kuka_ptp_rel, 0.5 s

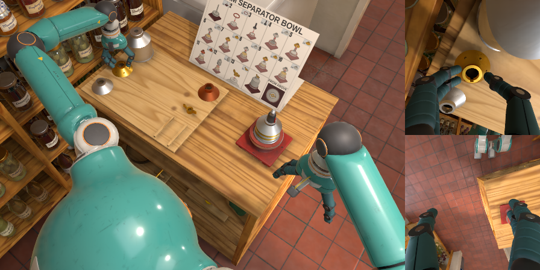R joints 151 82 -85 116 127 -100 -21, 386 -195 1075, 0 0 -100, 0 100 0, 126, tips 0 -75 146, 12 74 147, -12 74 147. L joints 109 121 -100 90 -72 74 -58, 364 631 848, 0 0 -100, 69 -72 0, 41, tips 0 29 146, 12 -28 147, -12 -29 147. Torso joints 369. Base. Camera 16 -271 1814, 34 40 -85, 77 -64 0

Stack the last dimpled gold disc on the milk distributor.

L: PTP_REL {A1 -0.28, A2 -0.29, A3 -0.37, A4 -0.14, A5 0.15, A6 -0.64, A7 -0.08}
L: GRIP(16.4)
L: SET_thumb({thumb_x 0.0, thumb_y -4.0, thumb_z 0.2})
L: SET_index({index_x 0.0, index_y 3.9, index_z -0.1})
L: SET_middle({middle_x 0.0, middle_y 8.9, middle_z 0.0})
